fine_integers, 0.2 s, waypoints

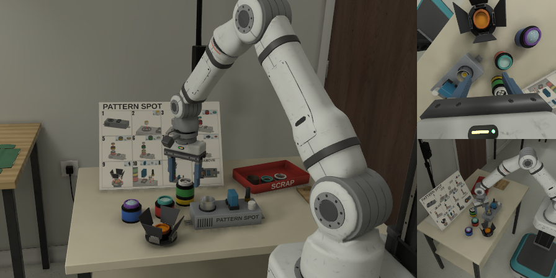R 273 -502 126, 0 -1 -100, 79 -61 0, 70. Base. Camera 478 619 666, -22 -91 -34, -97 22 4
27253,-50186,12624,28129,13850,-27,6997,0,0,0

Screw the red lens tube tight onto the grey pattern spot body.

29196,-51209,12507,23680,20560,2,6997,6,-1,0
